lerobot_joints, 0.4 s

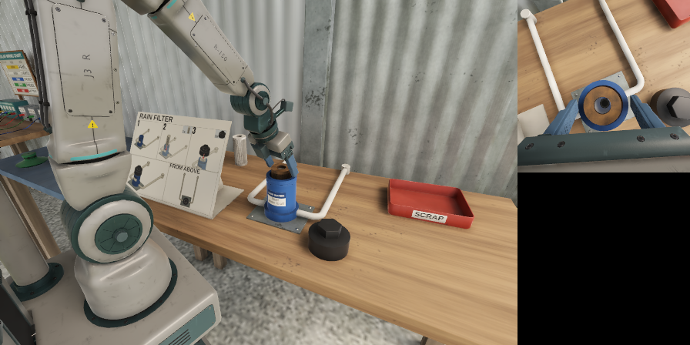R joints -1 4 -1 134 0 16 0, 488 -2 160, 45 0 -89, -1 -100 0, 81. Torso joints 465. Base. Camera 16 -425 457, 60 66 -44, 72 -69 -4
{"j1.pos": -0.8, "j2.pos": 3.8, "j3.pos": -1.0, "j4.pos": 133.7, "j5.pos": 0.0, "j6.pos": 15.7, "j7.pos": 0.3, "grip.pos": 74, "t1.pos": 465.2, "forward.pos": 0.0, "left.pos": 0.0, "turn_left.pos": 0.0}

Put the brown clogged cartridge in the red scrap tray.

{"j1.pos": -0.5, "j2.pos": 4.8, "j3.pos": -0.8, "j4.pos": 134.2, "j5.pos": 0.6, "j6.pos": 14.3, "j7.pos": -0.4, "grip.pos": 74, "t1.pos": 465.2, "forward.pos": 0.0, "left.pos": 0.0, "turn_left.pos": 0.0}
